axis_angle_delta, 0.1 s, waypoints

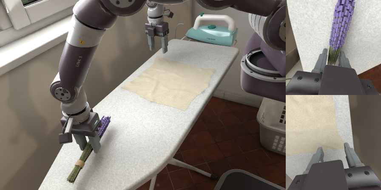R 581 -100 955, 0 0 -100, 100 0 0, 60. L 453 462 920, 1 0 -100, -94 -33 -1, 35. Base. Camera -9 702 1445, 54 -59 -60, -79 -60 -12

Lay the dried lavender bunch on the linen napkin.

right position: 0.0 0.1 -0.1
left position: 0.0 0.1 3.0; rotation: -0.14 0.37 0.92 0.9; gripper: 3.1
base: 0.0 -0.1 0.1
